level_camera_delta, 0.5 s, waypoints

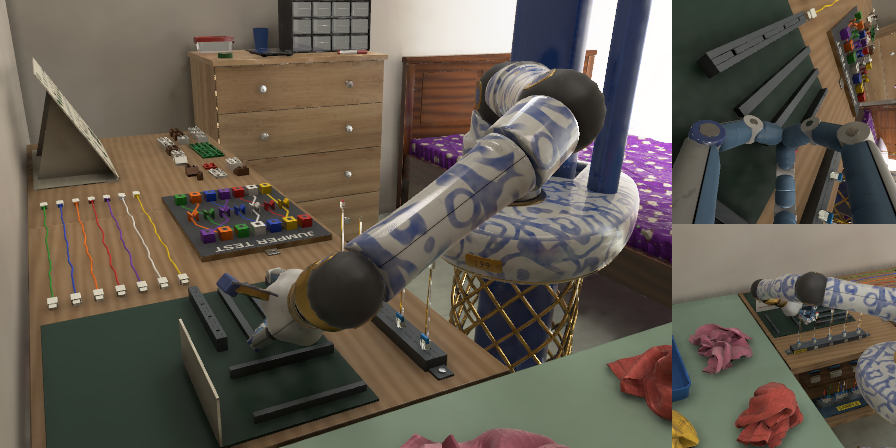R -76 402 708, -35 55 76, 63 -46 62, 2, tips 0 -10 133, 5 3 132, -8 6 134. Camera 430, 0 36 93, 100 -1 0

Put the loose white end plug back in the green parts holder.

R500502501496503506498t500503498i499500499m503495497
